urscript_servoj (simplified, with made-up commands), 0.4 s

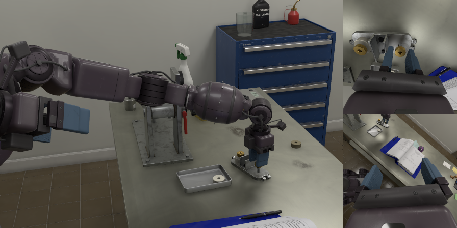R joints 62 51 -29 120 -86 61 -25, 497 -40 499, 21 85 -48, 92 -1 38, 94. L joints 28 63 -22 42 -110 78 -148, 503 734 59, 0 0 -100, 85 -53 0, 31. Torso joints 359. Camera 1024 -474 800, -53 75 -40, 82 56 -4
right: servoj([1.0886, 0.8879, -0.5129, 2.0949, -1.5004, 1.0655, -0.4375])
right: rq_move(0)
left: servoj([0.4967, 1.0976, -0.3882, 0.7314, -1.9231, 1.3699, -2.5904])
left: rq_move(171)
set_torso([0.359])

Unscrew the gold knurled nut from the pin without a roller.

left: servoj([0.5038, 1.0846, -0.3945, 0.7075, -1.9266, 1.3564, -2.6007])
